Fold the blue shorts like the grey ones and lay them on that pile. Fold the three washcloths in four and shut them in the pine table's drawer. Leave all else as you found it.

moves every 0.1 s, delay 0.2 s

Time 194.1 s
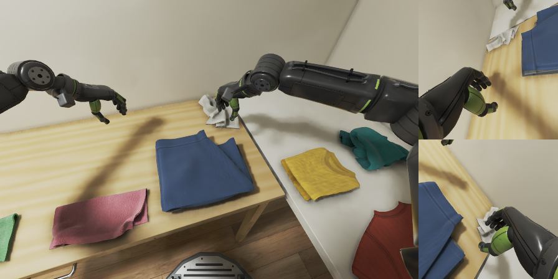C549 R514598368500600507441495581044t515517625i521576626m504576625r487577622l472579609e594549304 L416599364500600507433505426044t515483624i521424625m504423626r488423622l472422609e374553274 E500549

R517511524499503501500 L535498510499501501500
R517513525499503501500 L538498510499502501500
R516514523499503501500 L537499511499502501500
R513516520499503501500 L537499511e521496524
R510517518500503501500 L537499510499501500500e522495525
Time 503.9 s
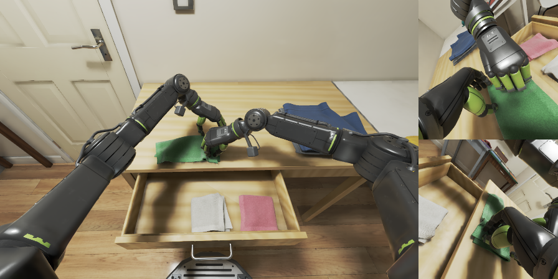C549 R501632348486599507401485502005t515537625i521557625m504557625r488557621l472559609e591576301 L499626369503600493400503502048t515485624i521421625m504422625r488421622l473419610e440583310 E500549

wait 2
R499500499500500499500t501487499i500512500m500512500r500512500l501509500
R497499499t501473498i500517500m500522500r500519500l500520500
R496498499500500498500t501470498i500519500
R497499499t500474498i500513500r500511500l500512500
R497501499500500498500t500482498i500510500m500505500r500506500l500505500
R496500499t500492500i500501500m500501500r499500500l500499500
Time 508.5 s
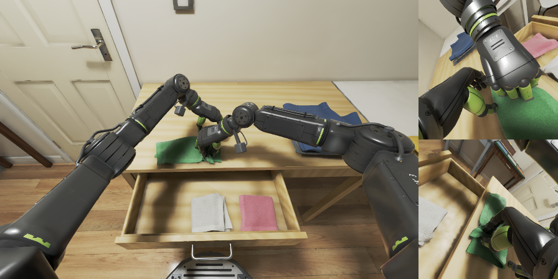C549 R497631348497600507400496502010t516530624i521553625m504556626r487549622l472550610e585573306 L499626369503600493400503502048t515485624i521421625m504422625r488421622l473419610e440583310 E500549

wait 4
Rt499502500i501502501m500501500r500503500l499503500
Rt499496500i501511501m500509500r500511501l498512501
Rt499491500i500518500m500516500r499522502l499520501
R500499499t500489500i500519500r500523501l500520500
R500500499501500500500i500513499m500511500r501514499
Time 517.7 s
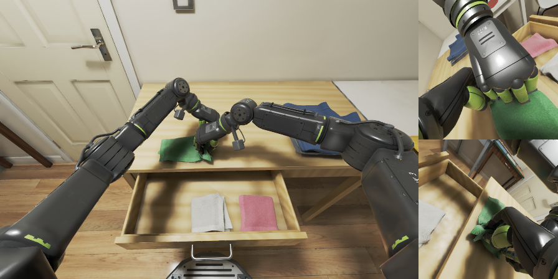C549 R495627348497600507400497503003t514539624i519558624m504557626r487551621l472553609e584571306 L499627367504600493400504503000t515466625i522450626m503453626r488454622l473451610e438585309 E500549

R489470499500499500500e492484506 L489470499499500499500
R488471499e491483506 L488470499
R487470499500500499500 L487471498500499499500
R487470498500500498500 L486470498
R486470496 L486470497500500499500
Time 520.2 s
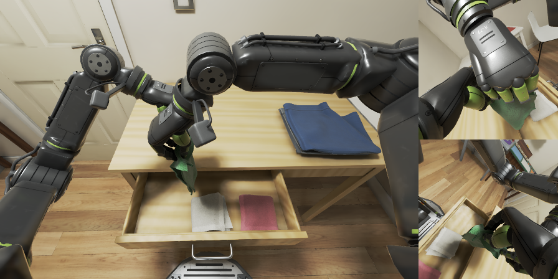C549 R482583310518598508402518497003t514539624i519557624m504556626r487551621l472553609e572535311 L484582329525597494403525497000t515466624i522450626m503452626r488454622l473451610e406589297 E500549

R507528486500499496500 L507528487500499497500
R507528489500499497500e500509502 L507528490500499497500
R507527492e501508501 L506527492500500497500
R506522495500500498500e500510502 L505522495
R504516497e500510502 L504516497500500499500
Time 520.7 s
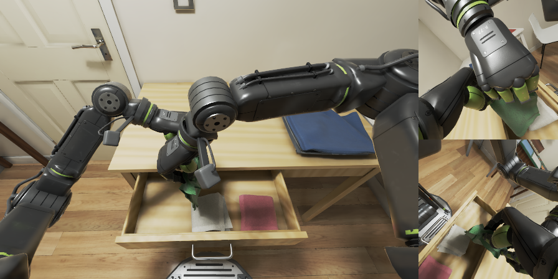C549 R486596303524597509403524496003t514539624i519557624m504556626r487551621l472553609e572539312 L488595322531595494405531496000t515466624i522450626m503452626r488454622l473451610e403600287 E500549

R502509498e500506501 L502508498
Re500501500 L501502499
L501499499
hold
hold
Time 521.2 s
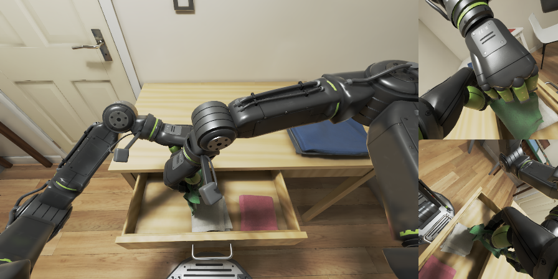C549 R487605302525596509403526496003t514539624i519557624m504556626r487551621l472553609e572543313 L489603320533594494406533496000t515465624i522450626m503452626r488454622l473451610e403604282 E500549

hold
hold
L502499499
hold
hold
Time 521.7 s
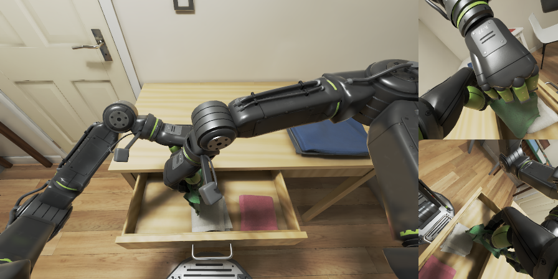C549 R487605302525596509403526496003t514539624i519557624m504556626r487551621l472553609e572543313 L489603320533594494406533496000t515465624i522450626m503452626r488454622l473451610e403604282 E500549

hold
hold
hold
hold
hold
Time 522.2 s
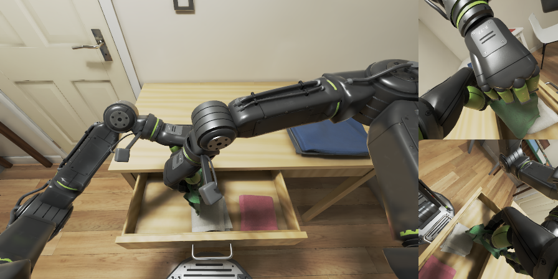C549 R487605302525596509403526496003t514539624i519557624m504556626r487551621l472553609e572543313 L489603320533594494406533496000t515465624i522450626m503452626r488454622l473451610e403604283 E500549

hold
hold
hold
hold
hold
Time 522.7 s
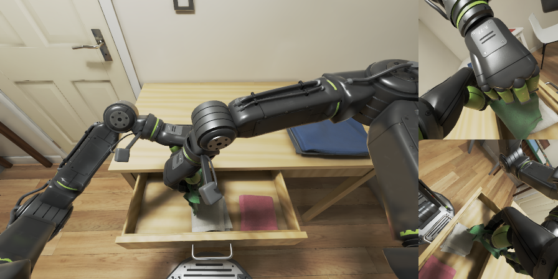C549 R487605302525596509403526496003t514539624i519557624m504556626r487551621l472553609e572543313 L489603320533594494406533496000t515465624i522450626m503452626r488454622l473451610e403604283 E500549

hold
hold
R500504499 L500504499
R499509498 L499509498
R497514497 L497513497501500501500
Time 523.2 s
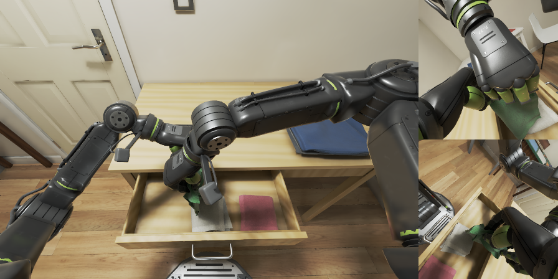C549 R487605302525596509403526496003t514539624i519557624m504556626r487551621l472553609e572543313 L489603320533594494406533496000t515465624i522450626m503452626r488454622l473451610e403604283 E500549

R495516497501500501500 L495515497
R494515497 L493516497
R493513496 L492514497500500501500
R491511496500500501500 L491511497
R490508497500500502500 L489508497501500502500
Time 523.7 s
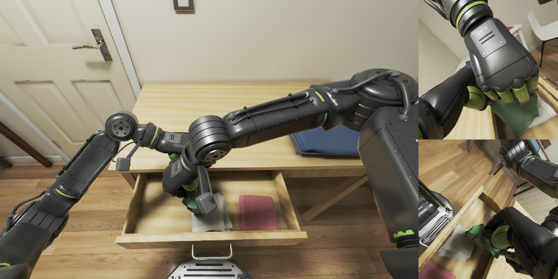C549 R485612301525596509403525496003t514539624i519557624m504556626r487551621l472553609e570548314 L487610320532594495405532496000t515465624i522450626m503452626r488454622l473451610e401606278 E500549

R487506497500500502500 L487506497
R485505497 L485504497500500502500
R484504497500500502500 L483504497
R483504497 L483504498500500502500
R483504497500500502500 L484504498500500502500
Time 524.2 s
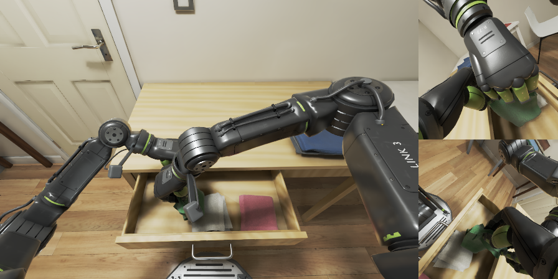C549 R477617300522597509403523496003t514539624i519557624m504556626r487551621l472553609e562553315 L479616318529595495404529496000t515465624i522450626m503452626r488454622l473451610e395606272 E500549

R484504497500500503500 L485505498500500502500
R485505498e489504501 L485505498500500503500
R486505498500500502500e486504500 L485505499
R486504499500500502500e488505500 L486505499500500502500
R488504499500500503500e491504500 L488504499500500502500
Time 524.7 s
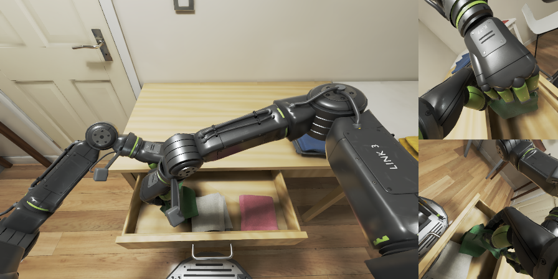C549 R469620299519598509402519496003t514539624i519558624m504556626r487551621l472553609e556555316 L471618318526596495404526496000t515466624i522450626m503452626r488454622l473451610e391604268 E500549

R491503499e493505500 L491504499500500502500e494496497
R494501499 L494502499
R497500499501500501500 L497500499500500501500
hold
hold
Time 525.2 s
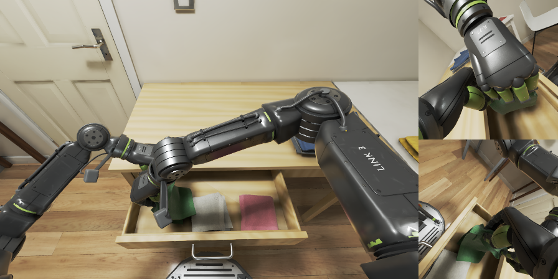C549 R462622299516598509401516496003t514539624i519558624m504556626r487551621l472553609e551557316 L465621318523597495403523496000t515466624i522450626m503452626r488454622l473451610e388602265 E500549

hold
hold
hold
hold
R502499499
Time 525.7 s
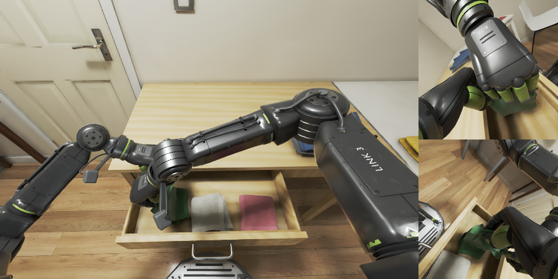C549 R462623299515598509401516496003t514539624i519558624m504556626r487551621l472553609e551558316 L464621318523597495403523496000t515466624i522450626m503452626r488454622l473451610e388602265 E500549

hold
hold
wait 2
R501491500500500501500 L501492500500500501500
R501483500 L501484500
R501476501500501502500 L501476500500500502500
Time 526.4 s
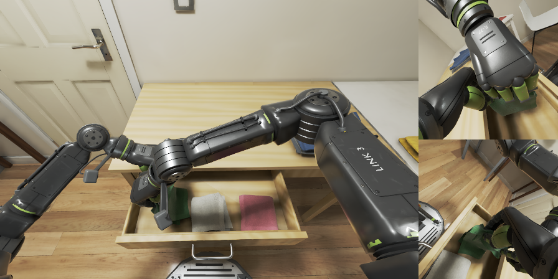C549 R462621299515598509401515496003t514539624i519558624m504556626r487551621l472553609e552557316 L464620318523597495403522496000t515466624i522450626m503452626r488454622l473451610e388601266 E500549

R501472501499501503500 L501472501500500503500
R501470502499500503500 L501470502500500503500
R501470503500500503500 L502471503499500503500
R500472504500500503500 L502472504499500503500
R500473505500500503500e505486499 L501473505500501503500
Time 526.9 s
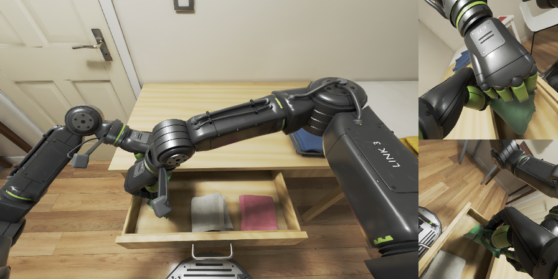C549 R462609300511599508401511496002t514539624i519558624m504556626r487551621l472553609e554552316 L464608319519598495402518496000t515466624i522450626m503452626r488454622l473451610e388597272 E500549

R500474506 L500474506500501503500
R500474506500500502500 L500474506500500502500
R499473509499501502500 L499474509500500502500
R497473513500501502500 L498474512500500502500
R496473516500500502500 L497473516
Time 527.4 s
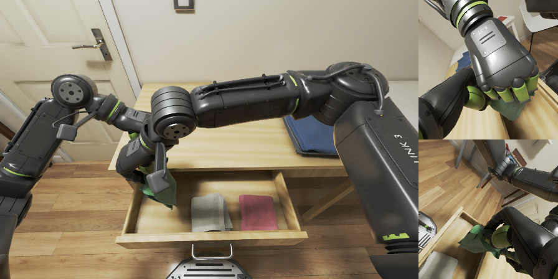C549 R461594303506599508400506496002t514540624i519558624m504556626r487551621l472553609e557545315 L464593322514599494401514496000t515466624i522450626m503452626r488454622l473451610e390591282 E500549

R495474518 L496474518500500501500
R494476520500500502500 L494476520500500502500
R494479521 L494479521500500502500
R494484522500500502500 L494483522501500502500
R494488523 L494488522501500502500
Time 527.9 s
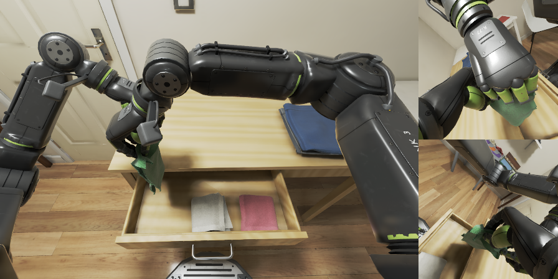C549 R458581313503600507400503497002t514540624i519558625m504556626r487551621l472553609e556541315 L461580332511599493401511496000t515466624i522450626m503452626r488454622l473451610e394582292 E500549

R494494523501500501500e492500500 L493494523500500502500
R493497524501500502500e492501500 L493498524500500502500
R492499527 L492499526500500502500e505484509
R491500529500501502500 L491500529501500502500e505480510
R491501529 L490500530501500502500
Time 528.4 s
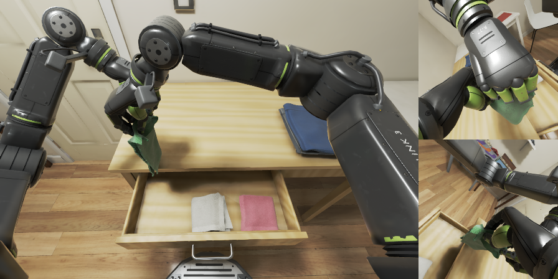C549 R454577327500600507400501496002t514540624i519558625m504556626r487551621l472553609e552541315 L456576345508599493400508496000t515466624i522450626m503452626r488454622l473451610e399575299 E500549

R492501529501500502500e486498498 L492501528500500502500
R494501526501500502500e485493498 L494501526501500502500
R496501523501500502500e486494498 L496501522501500502500
R501504518e492500499 L501504518
R507508514500501499500i501482493 L508508514501499499500
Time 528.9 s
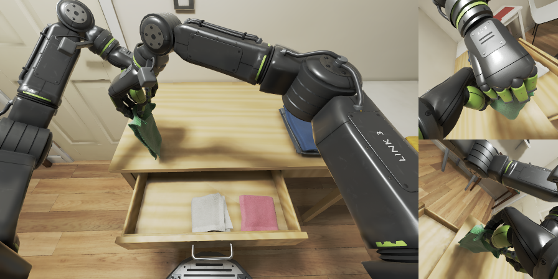C549 R449579344497600507400498496002t514540624i519558625m504556626r487551621l472553609e543541314 L451578362505600493400505497000t515466624i522450626m503452626r488454622l473451610e407565305 E500549

R516514511500501497500 L516514510501499497500
R522518507501500497500 L522518507501500497500
R524518504501500497500t505534482m501486494 L523517504501500497500
R524516501500500496500r501499500l500499500 L524515501500500496500
R523515500500500496500 L523514500500500496500
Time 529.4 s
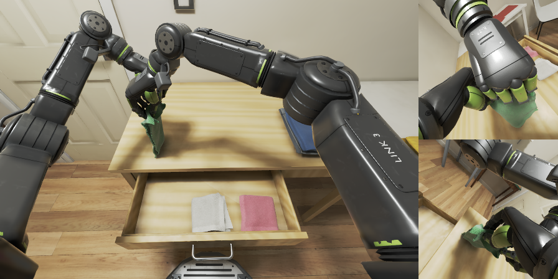C549 R456586349501600508400501497002t515540624i521558625m504556626r487551621l472553609e545544314 L458585368509599494400509496000t515466624i522450626m503452626r488454622l473451610e412567307 E500549

R523515499500500496500i499482492 L524514500501500496500
R524514499500500496500m499486493r500499500 L524513499501500496500
R525514499501500496500 L524514499500500496500
R525515499501500496500 L524514499500500496500
R524515499500500496500 L523515499501500496500
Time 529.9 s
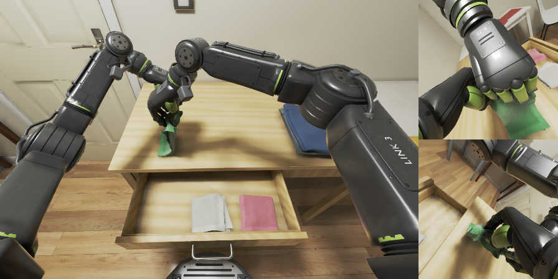C549 R468594350508599508400508497002t515540624i520558625m504556627r488551621l473552609e554547315 L471593369516598494401516496000t515466624i522450626m503452626r488454622l473451610e416574308 E500549

R522516500500500496500 L522515499501500496500
R521517500500500496500 L521516499501500496500
R521518499500500496500 L521517499500500496500
R521518499500500496500 L521518500500500496500
R521518499500500496500 L521518499501500496500
